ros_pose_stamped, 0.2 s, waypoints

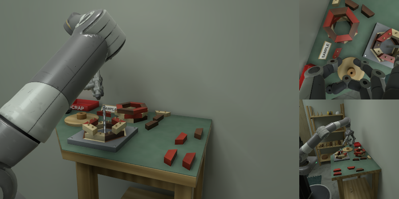R 583 299 118, 15 -20 -97, -79 -62 1, 32, tips 0 -33 176, 30 126 155, 0 23 178, -30 -25 119. Camera -18 -446 336, 76 60 -25, 62 -78 1
pose: {position: {x: 0.5832, y: 0.2991, z: 0.1181}, orientation: {x: 0.892, y: -0.434, z: 0.114, w: 0.059}}
gripper: {position: 0.0323}
thumb: {thumb_x: 0.0000, thumb_y: -0.0328, thumb_z: 0.1755}
index: {index_x: 0.0303, index_y: 0.1264, index_z: 0.1552}
middle: {middle_x: 0.0000, middle_y: 0.0228, middle_z: 0.1781}
ring: {ring_x: -0.0303, ring_y: -0.0255, ring_z: 0.1192}

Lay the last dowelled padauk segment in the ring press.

pose: {position: {x: 0.6048, y: 0.3180, z: 0.0909}, orientation: {x: 0.846, y: -0.518, z: 0.108, w: 0.070}}
gripper: {position: 0.0322}
thumb: {thumb_x: 0.0000, thumb_y: -0.0327, thumb_z: 0.1756}
index: {index_x: 0.0303, index_y: 0.1266, index_z: 0.1558}
middle: {middle_x: 0.0000, middle_y: 0.0227, middle_z: 0.1781}
ring: {ring_x: -0.0303, ring_y: -0.0252, ring_z: 0.1193}
